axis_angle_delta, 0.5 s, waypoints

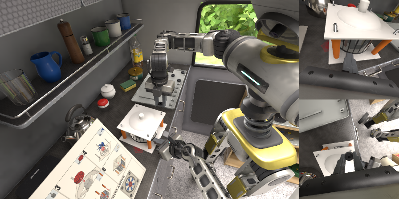R 329 -189 1015, 0 0 -100, -83 55 0, 23. L 379 -90 880, 48 -72 -50, -83 -55 -1, 0. Base. Camera 441 306 1491, -10 -74 -66, -98 20 -8

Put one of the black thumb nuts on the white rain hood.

right position: 0.0 0.8 -0.2; rotation: 0.16 -0.13 0.98 2.8; gripper: 0.0
left position: -0.1 0.3 -1.2; rotation: 0.65 0.74 0.15 2.2
base: 0.0 0.0 0.0
